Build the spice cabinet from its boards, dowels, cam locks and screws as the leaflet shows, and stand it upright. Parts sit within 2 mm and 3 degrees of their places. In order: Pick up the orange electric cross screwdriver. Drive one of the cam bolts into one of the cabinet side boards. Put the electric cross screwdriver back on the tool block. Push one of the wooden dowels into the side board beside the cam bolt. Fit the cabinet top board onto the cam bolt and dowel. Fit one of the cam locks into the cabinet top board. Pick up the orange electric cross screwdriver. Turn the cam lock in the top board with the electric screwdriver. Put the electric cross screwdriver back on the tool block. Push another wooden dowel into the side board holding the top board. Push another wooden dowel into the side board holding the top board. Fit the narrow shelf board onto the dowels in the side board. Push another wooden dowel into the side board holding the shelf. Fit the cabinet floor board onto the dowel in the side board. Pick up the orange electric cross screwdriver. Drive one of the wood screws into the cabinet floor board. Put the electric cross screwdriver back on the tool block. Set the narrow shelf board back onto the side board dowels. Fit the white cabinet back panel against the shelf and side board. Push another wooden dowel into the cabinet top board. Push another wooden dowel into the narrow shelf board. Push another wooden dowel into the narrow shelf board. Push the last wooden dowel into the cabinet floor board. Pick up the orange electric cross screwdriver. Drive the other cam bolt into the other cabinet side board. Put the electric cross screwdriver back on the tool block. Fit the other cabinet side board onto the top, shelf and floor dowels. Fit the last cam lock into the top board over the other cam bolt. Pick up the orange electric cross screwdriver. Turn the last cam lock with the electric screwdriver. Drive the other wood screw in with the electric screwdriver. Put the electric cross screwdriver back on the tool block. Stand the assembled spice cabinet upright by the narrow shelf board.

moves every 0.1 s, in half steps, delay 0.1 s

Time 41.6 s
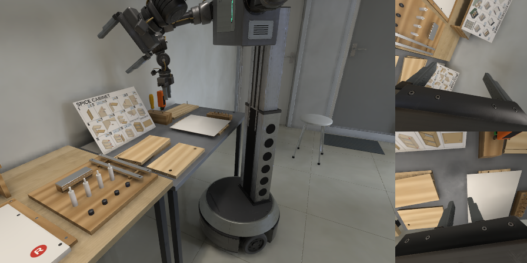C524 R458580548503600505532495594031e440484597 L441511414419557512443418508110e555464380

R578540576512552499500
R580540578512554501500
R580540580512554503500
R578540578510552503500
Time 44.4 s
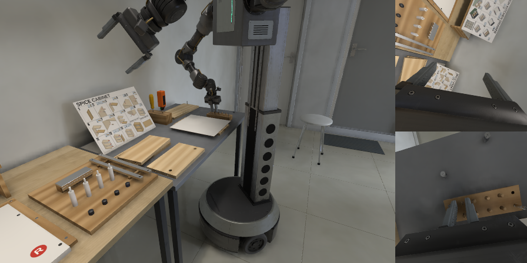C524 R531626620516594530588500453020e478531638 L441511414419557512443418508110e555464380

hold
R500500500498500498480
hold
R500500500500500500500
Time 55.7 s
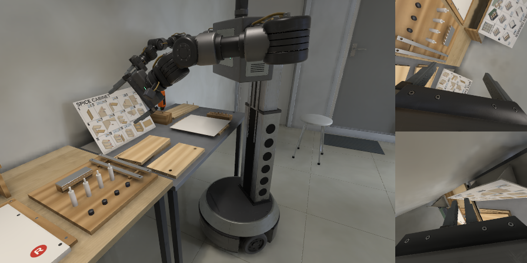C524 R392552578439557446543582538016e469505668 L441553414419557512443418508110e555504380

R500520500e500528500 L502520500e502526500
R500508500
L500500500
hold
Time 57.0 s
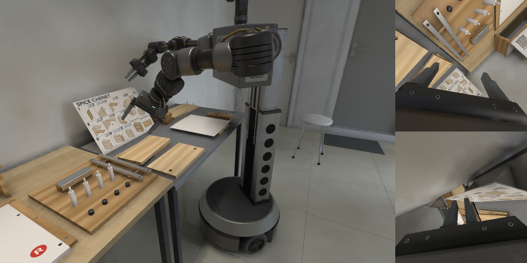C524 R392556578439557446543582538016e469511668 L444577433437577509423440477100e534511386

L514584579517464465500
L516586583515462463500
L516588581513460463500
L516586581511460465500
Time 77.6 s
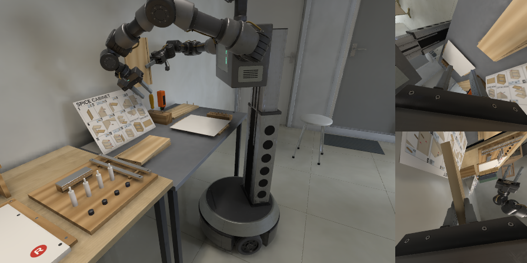C524 R424537577437535430574500433016e492519683 L442560495553576537416550519040e472475454

B500500418
L502500502 B500500417
B500500414
B500500414
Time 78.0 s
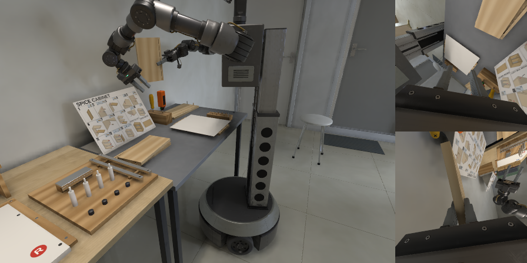C524 R436537611423535447556500417016e529518697 L434560527561576523422550538040e454475480

B500500412
L502498500500502500500 B500500412
B500500413
B500500412
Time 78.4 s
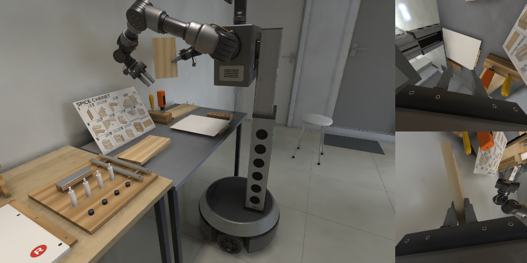C524 R458537642412535468534500406016e569518702 L435560562565576507435550557040e442476511

B500500413
B500500415
B500500416
B500500419
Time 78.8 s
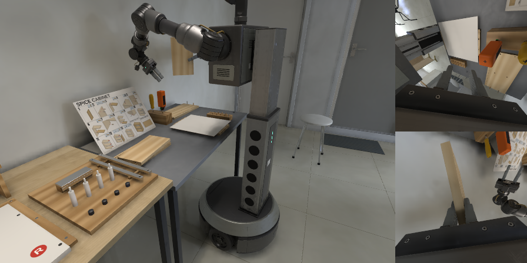C524 R487537667407535492509500400016e610518697 L445560595564576490452551572040e439476545

B500500422
B500500425
L500498496 B500500429
B500500433
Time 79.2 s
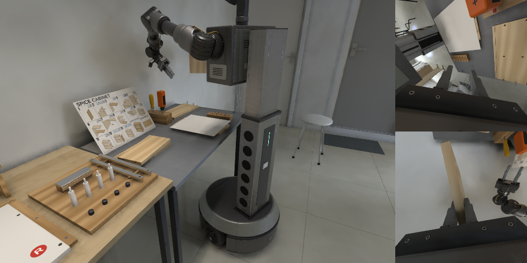C524 R519537682407534514485500401016e645518683 L461560622560576475470551581040e443476575

B500500436
B500500441
B500500446
R498498498 B500500451
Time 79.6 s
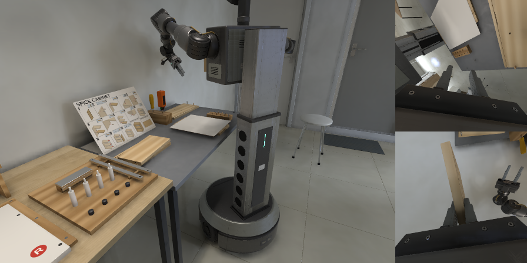C524 R546537689411534531467500406016e671518666 L478560641554576464486550585040e452475598

L498500498 B500500456
R498496498 L498500498500498500500 B500500463
B500500468
B500500474
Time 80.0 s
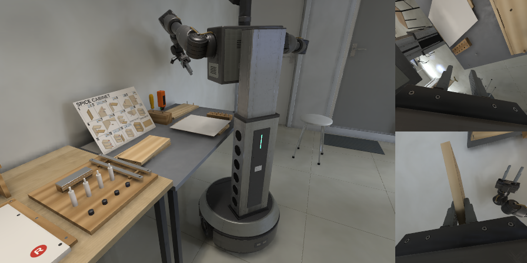C524 R565538691416534542455500411016e686519652 L491560652549576457497551586040e460476612

R498496498 B500500480
R498496498502500502500 L498500498 B500500486
R496496498 B500500493
hold
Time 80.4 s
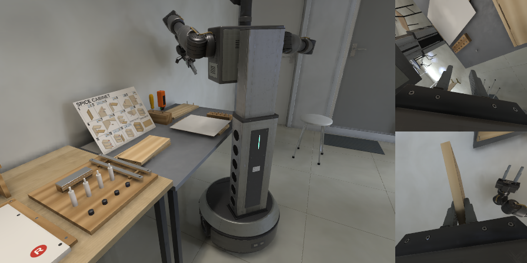C524 R575537690419534548449500414016e692519644 L498560656547576455502551586040e464476619

hold
L498498498
hold
hold
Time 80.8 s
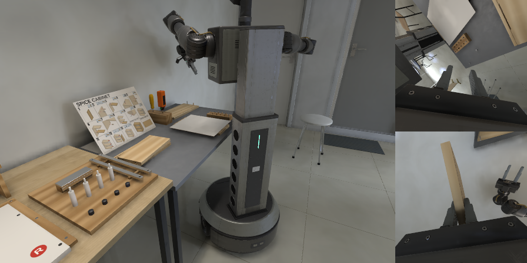C524 R575537690419534548449500414016e693519644 L498560657547576454502551586040e465476619

hold
L500500498
hold
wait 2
R468518496 L461502491520500504500
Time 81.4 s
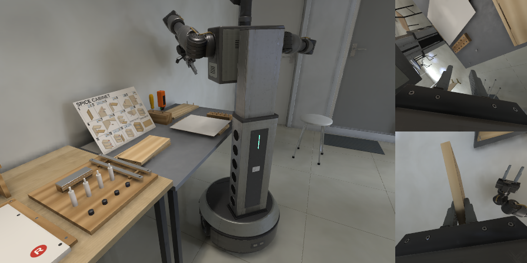C524 R575537690419534548449500414016e693519644 L498560656547576455502551586040e464475619

R435540495 L423506484539502511500e425464443
R417552490 L398506480547502514500e404470425
R415550488 L394506478547504516500e399484417
R417552490 L398504480548504518500e399494409
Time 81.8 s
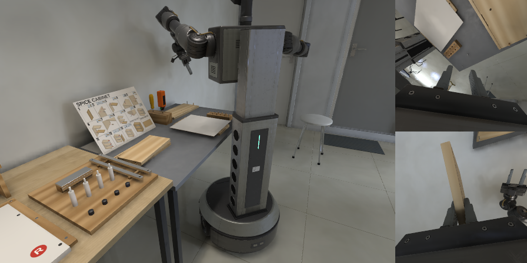C524 R565544690419534548449500414016e684525650 L486561654541587472500531595040e452470610

R423550492 L404502481546506521500e403508407
R425550492 L404502483546506523500e407524405
R421550492500502502500 L400500484546504523500e408540399
R417550492 L396500482544504523500e414552394
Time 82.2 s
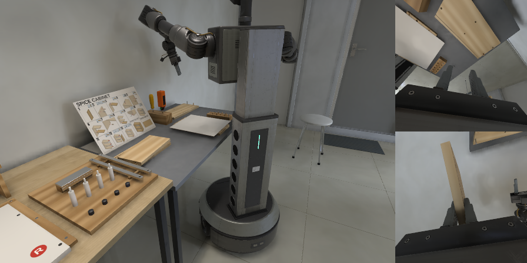C524 R548555689419534548449500414016e669536657 L465562650528596502502498600040e431472590

R419550490 L396502480542504525500e426558395
R421550492 L398500480542504527500e438552392
R423550494 L408498481540504527500
R423550492 L443496488525502518500
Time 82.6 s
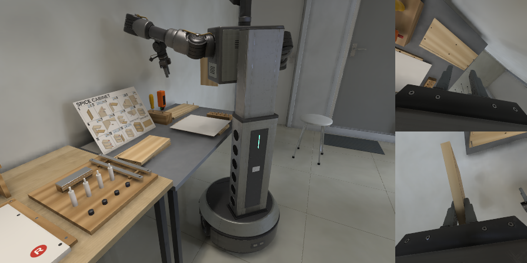C524 R531566688420534549448500415016e653547660 L444562647513594531508468594040e415483568

R423550492e423544494 L484498499509502507488
R421550494 L532490530494508504500
R423552496 L568484555485514507500
R423552494 L587478568481518509500
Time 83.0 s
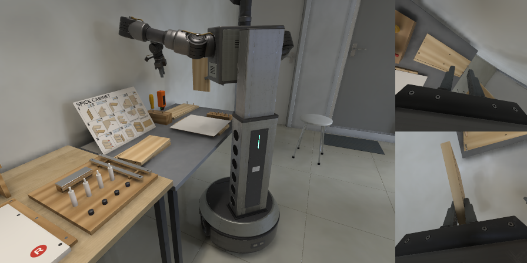C524 R514577686420534549448500415016e636557659 L438561647506591540514459590028e413485563

R423550494e418532482 L591476567481518509500e580446624
R421548490502502502500e416524480 L589476563481518509500
R427546490 L585476562481518509500
R451542492 L585476566481520508500
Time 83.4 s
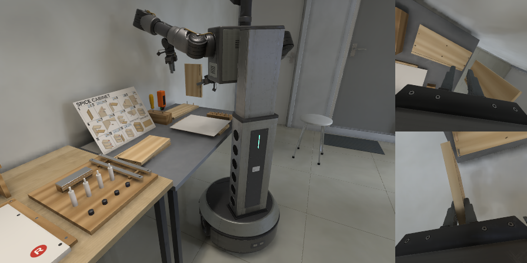C524 R498588686420534549447500415016e620563656 L456557661504596527528473592028e428474588

R484532497 L585476566480520506500
R502516500 L587476566480518506500
L589476565480518506500
R502496498 L585476564482520505500
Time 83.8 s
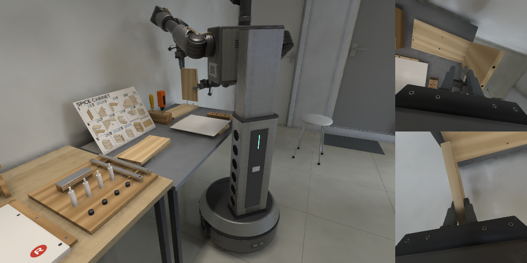C524 R492596685420534550447501415016e613567652 L474552675502599512542488590028e451470609

L579478560482518503500
L551484538490512503500
L523492516
hold
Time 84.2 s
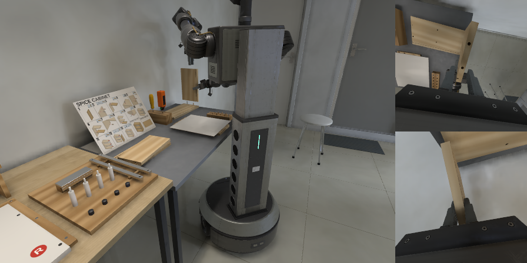C524 R492596685420534550447500415016e613567652 L489548686500600500553500585028e481471623

hold
hold
hold
R504496502 L504500502
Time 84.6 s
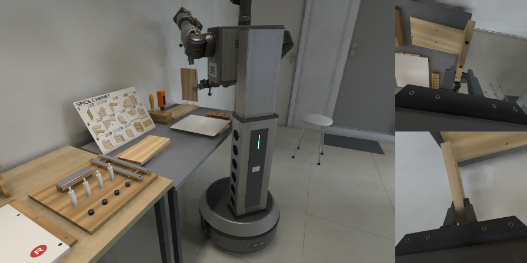C524 R492596684420534550447501415016e613567652 L489548686500600500553500585028e481471623

R504496502 L504500502
hold
hold
R500504498 L500498498
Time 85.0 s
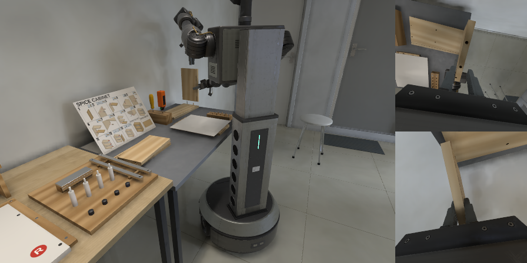C524 R492596685420534550447500415016e613567652 L490548687500600500553500585028e482472623

R498510498500500502500
R498510496
hold
hold
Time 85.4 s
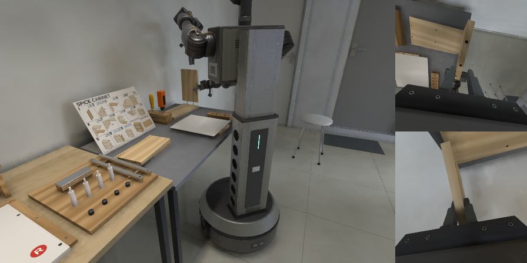C524 R492598685420535550447500415016e612567652 L490548687500600500553500585028e481471623

hold
hold
R500496500
R498496498
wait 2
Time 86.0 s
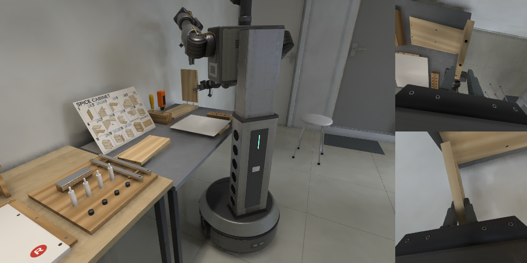C524 R491598685420535550447500415016e612567651 L489548687500600500553500585028e481471623

R502496500
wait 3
R502496500
hold
hold
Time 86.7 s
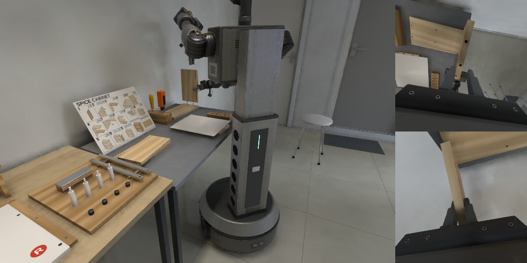C524 R492598685420535550447500415016e612567652 L489548687500600500553500585028e481471623

hold
R500504500
R500510500
R502514498
R502512498
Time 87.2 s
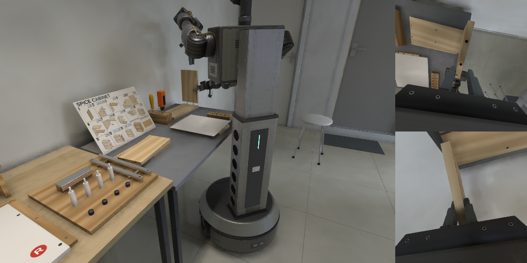C524 R492599685420534549447500415016e612568651 L489548687500600500553500585028e481471623

R502516500
R502514500
hold
R500508500
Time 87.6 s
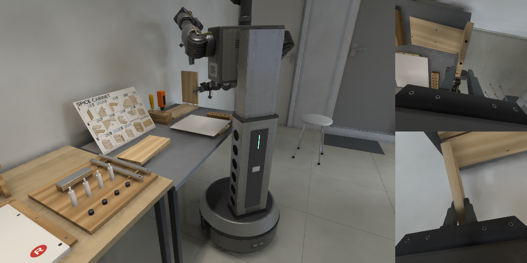C524 R492602685420534550447500415016e612569650 L490548686500600500553500585028e481471623

hold
hold
L500532500
L500566500
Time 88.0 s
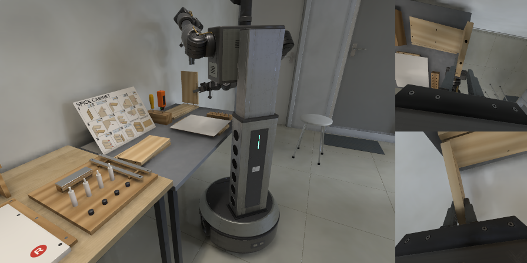C524 R492602685420534549447500415016e612569650 L490548687500600500553500585028e481471623

L498584502498500498500
L498582502
L500580500e487544511
L500580498e489540509
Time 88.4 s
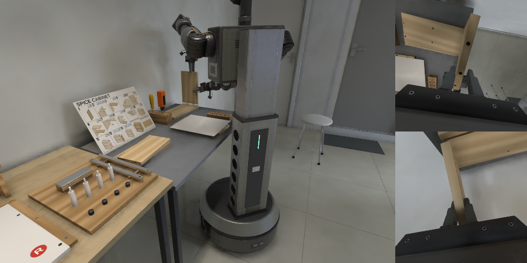C524 R492602685420534549447500415016e612569650 L490565687501600499553500585028e478480626

L498580500
L498578500
R502508500 L500566500
R502512500 L500550502
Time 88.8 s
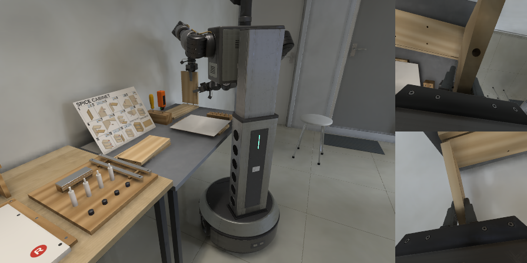C524 R492602685420534549447500415016e612569650 L489582686501600499553500585028e476490628

R500516500 L500534500
R500510498 L500532498
R500510500 L500536498e498530504
R500510500 L500540498e502536506
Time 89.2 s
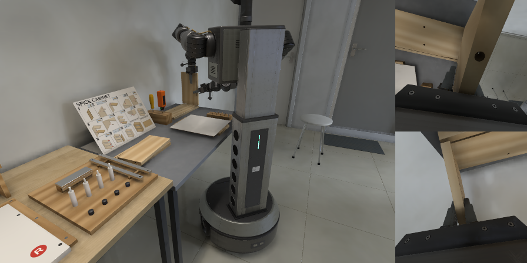C524 R492604685420534550447500415016e611570649 L489585687500600501553499585028e476494629

R500510500 L500544498e502538506
R500510500 L500546498
L500546496
hold
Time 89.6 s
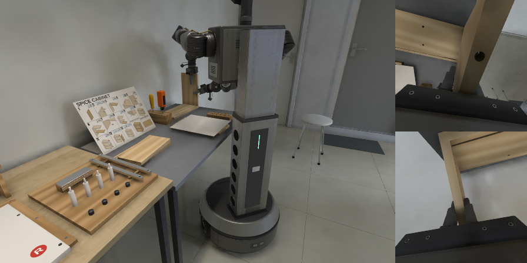C524 R492605685420534550447500415016e611571649 L489586687500600501553499585028e476497629

hold
R500502500500500500524 L500510498
R506496496e511496507 L496486500
R527486484 L477496512496498500500
R550474468 L459516521496498500500
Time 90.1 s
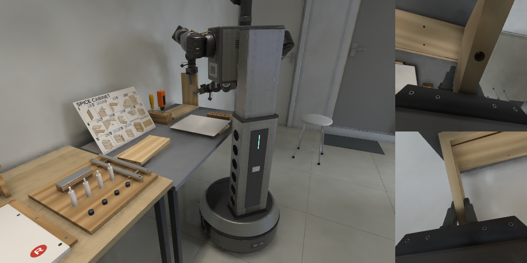C524 R492605685420534550447500415023e612570649 L489586687501600500553500585028e476496629

R563472461 L471524514
R561478463504498498488 L484520505498500500472
R546494474513492483500e547482514
R533508483526484468500e528466526
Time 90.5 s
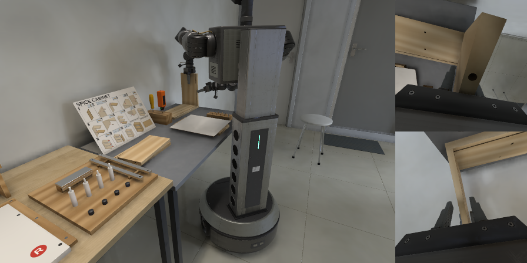C524 R504599677420534550448501415040e624571650 L484586690500600499552501585024e480499631

R525512488533478459500e516458531
R525514488535476457500e512458531
R527512488533476459500e510458529
R527514488531474460500e508458527 L492516499
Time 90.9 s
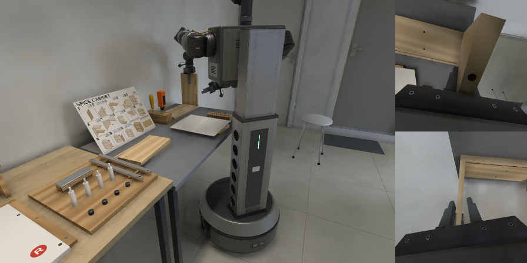C524 R511600673423543547464531412028e629563656 L484586690500600500552500585016e479499630

R525512488531472460500e504456526 L492500499
R527512488531472460500e502452526 L492480499
R533512483533466455500 L494460498
R538510477536460451500 L500446496
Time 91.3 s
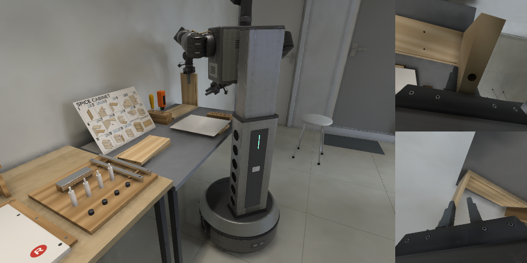C524 R517603670428554544493558419028e630554661 L483586690501600499552501585016e478498630

R542508475538456451500 L501456492
R542510473536452451500e482438525 L503472490494500506500
R542512477532450451500e478436524
R541514479530448452500e471436520
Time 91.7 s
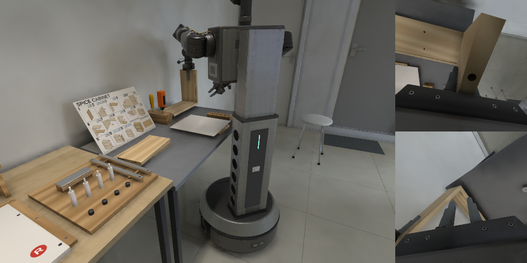C524 R525605666436566539538572442028e629542667 L483579690502600499552500585016e478494629

R540514477529446454500e471440516
R542510475529444456500e471440514
R544510473527442456500 L501492492492500505500
R544512475525440458500
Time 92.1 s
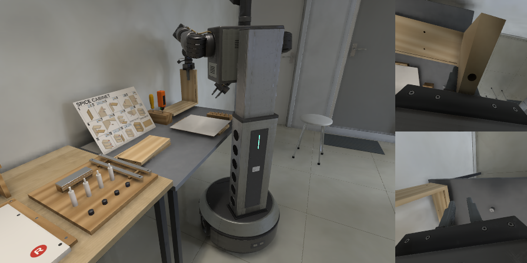C524 R533607661446578533576561479028e624530670 L483579691501600500552500585016e478493629

R542512475521438458500
R542510475521438460500
R542508475519436460500
R542510473515434463500e474460502 L497494490494500504500
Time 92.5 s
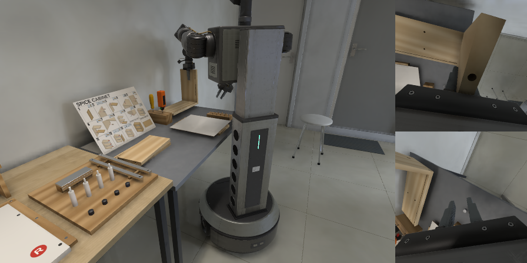C524 R543610657458587526590536526028e619521671 L484579691501600498552501585016e480494630

R542508475513434465500
R544510475512432467500
R544510475508432467500
R544508475506430469500
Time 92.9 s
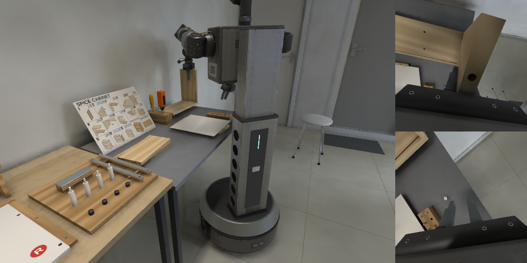C524 R550611652469593519576512564028e614514672 L483579691500600498552501585016e480494630

R542508475504430472500
R542508477502428472500e480480500
R544508477500428474500e480480498
R544506475496428476500
